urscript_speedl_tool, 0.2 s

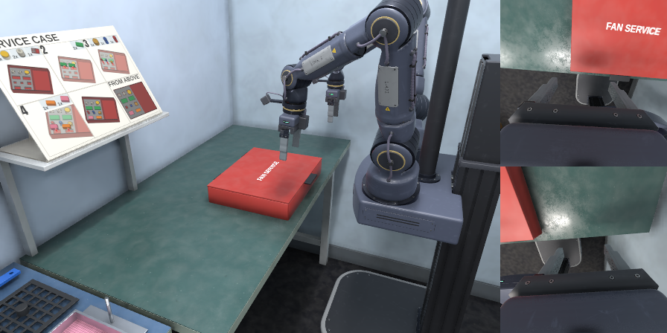R 335 466 1484, 0 100 0, 43 0 90, 78. L 110 428 1039, -7 100 4, 43 -1 90, 100. Base. Camera 657, -1 42 91, 100 3 0

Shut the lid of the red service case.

halt
